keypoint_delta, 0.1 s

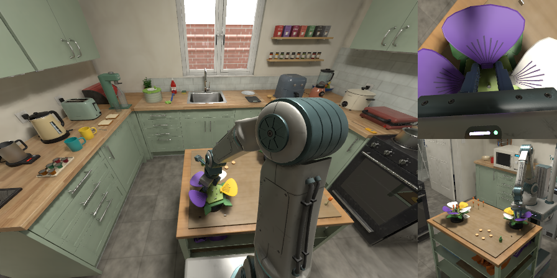R -9 598 422, -17 98 12, 57 0 82, 27. Base. Camera 707, 0 59 81, 100 0 0

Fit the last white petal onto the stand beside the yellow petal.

R516474500498500502498500502 B500500500
